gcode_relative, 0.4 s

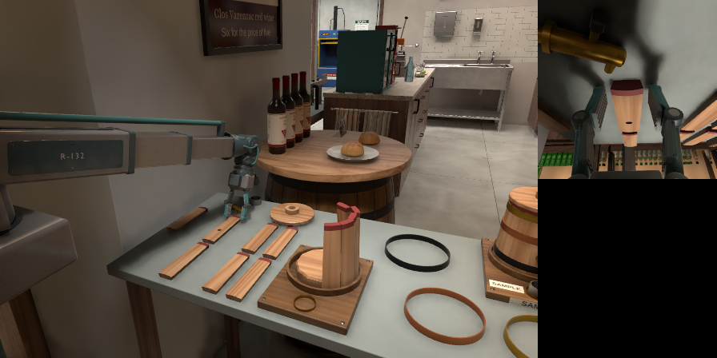R 691 -137 23, -42 0 -91, 0 -100 0, 48. Base. Camera -225 -718 557, 84 42 -36, 44 -90 -2

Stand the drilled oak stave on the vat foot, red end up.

G91 G1 X0.2 Y0.0 Z0.5 A0.0 B0.0 C0.0 S34.4
